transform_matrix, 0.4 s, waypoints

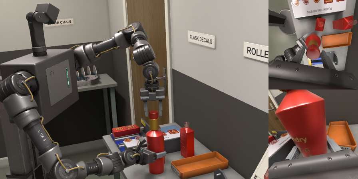R 549 107 977, 49 85 -20, 87 -50 0, 77. L 544 98 1176, 0 0 -100, 97 22 0, 54. Base. Camera 911 -1372 1738, -28 92 -28, 96 27 -7
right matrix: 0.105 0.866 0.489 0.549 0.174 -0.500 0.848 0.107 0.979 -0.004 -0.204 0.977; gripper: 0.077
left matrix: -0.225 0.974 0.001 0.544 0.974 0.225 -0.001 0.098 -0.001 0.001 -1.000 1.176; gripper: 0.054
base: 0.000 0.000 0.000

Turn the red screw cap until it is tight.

right matrix: 0.107 0.865 0.490 0.550 0.176 -0.501 0.847 0.108 0.979 -0.004 -0.206 0.977; gripper: 0.071
left matrix: -0.221 0.975 0.001 0.544 0.975 0.221 -0.001 0.097 -0.001 0.000 -1.000 1.176; gripper: 0.035
base: 0.000 0.000 -0.001
